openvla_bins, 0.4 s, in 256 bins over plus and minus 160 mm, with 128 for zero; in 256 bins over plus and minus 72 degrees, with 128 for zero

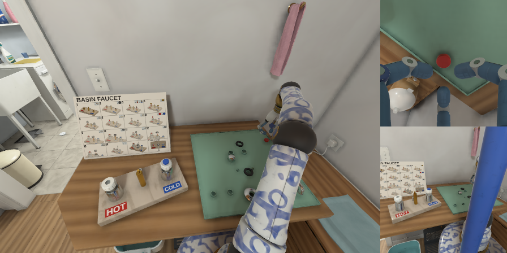R 419 44 766, 0 78 63, -35 -59 73, 31, tips 0 -24 132, 20 12 133, -20 12 133. Base. Camera 570, 0 -78 -62

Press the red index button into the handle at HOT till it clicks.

127 146 143 127 117 119 55 128 128 128 128 128 128 128 128 128 128 128 128
